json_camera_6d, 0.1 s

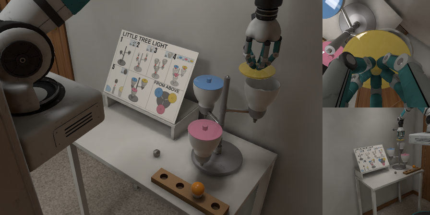R 307 -138 985, 3 82 57, 61 44 -66, 12, tips 0 -15 146, 14 -4 146, 8 11 146, -8 11 147, -13 -5 146. Base. Camera 845, 0 -83 -55
{"arm": {"position": [0.307, -0.138, 0.985], "rotation": [0.793, -0.362, 0.489, 0.608, 0.439, -0.662], "gripper": 0.012, "thumb": [0.000, -0.015, 0.146], "index": [0.014, -0.004, 0.146], "middle": [0.008, 0.011, 0.146], "ring": [-0.008, 0.011, 0.147], "little": [-0.013, -0.005, 0.146]}, "base": [0.000, 0.000, 0.000]}

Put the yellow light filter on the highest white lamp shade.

{"arm": {"position": [0.328, -0.122, 0.989], "rotation": [0.802, -0.390, 0.453, 0.594, 0.439, -0.674], "gripper": 0.000, "thumb": [0.000, -0.008, 0.142], "index": [0.003, 0.000, 0.139], "middle": [0.001, 0.002, 0.140], "ring": [0.000, 0.000, 0.139], "little": [-0.001, -0.001, 0.139]}, "base": [0.000, 0.000, 0.000]}
